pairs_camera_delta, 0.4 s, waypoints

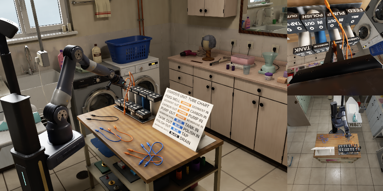R -149 -60 2035, 43 42 80, -81 -22 55, 13. Base. Camera 935, -6 -92 -37

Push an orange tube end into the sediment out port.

position x=+86 y=-32 z=+76 rotation rx=+0.7 ry=-0.8 rz=-3.3 grip=-12 | base forward=+0 left=+0 turn_left=+0.0
